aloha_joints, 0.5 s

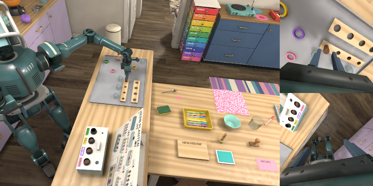R joints 140 39 -108 102 -51 97 -121, 383 -165 378, 0 0 -100, 0 -100 0, 110. L joints 91 103 -101 86 -89 80 36, 278 639 83, 0 -1 -100, 80 -61 1, 35. Torso joints 414. Base. Camera 1055 -180 1084, -42 55 -72, 74 66 7
[1.596, 1.794, -1.771, 1.498, -1.555, 1.395, 0.624, 0.32, 2.438, 0.688, -1.893, 1.787, -0.882, 1.692, -2.109, 1.00, 0.414, 0.000, 0.000, 0.000]

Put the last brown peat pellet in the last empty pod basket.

[1.571, 1.780, -1.811, 1.484, -1.539, 1.331, 0.622, 0.32, 2.438, 0.688, -1.893, 1.787, -0.882, 1.692, -2.109, 1.00, 0.414, 0.000, 0.000, 0.000]
